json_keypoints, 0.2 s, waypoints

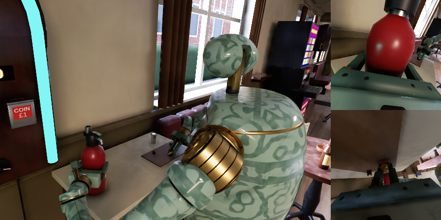R 352 -388 28, 24 73 -64, -95 32 1, 16. L 550 28 123, 37 -93 0, -93 -37 0, 93. Base. Camera 3 649 647, 35 -88 -32, -92 -38 6
{"right": {"points": [323.4, -475.8, 104.5, 369.0, -393.6, 27.8, 334.8, -382.1, 28.2]}, "left": {"points": [505.7, 139.7, 123.1, 497.3, 7.4, 123.3, 602.1, 48.8, 123.6]}, "base": [0.0, 0.0, 0.000]}

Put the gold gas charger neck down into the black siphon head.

{"right": {"points": [323.9, -475.7, 104.0, 366.1, -392.4, 27.3, 338.1, -383.1, 27.7]}, "left": {"points": [505.6, 139.7, 122.3, 501.8, 9.2, 122.6, 597.4, 46.9, 123.2]}, "base": [-0.1, -0.1, 0.000]}
